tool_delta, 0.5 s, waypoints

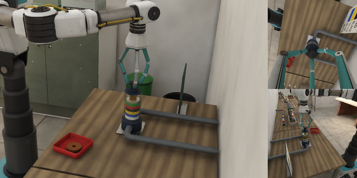R 30 531 1223, 0 100 -1, 90 0 -43, 40, tips 0 -27 200, 23 13 200, -23 13 199. Base. Camera 739, 2 41 91, 100 -5 0

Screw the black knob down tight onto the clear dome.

R501499500500500421499t500500500i500500500m501499500 B500500500
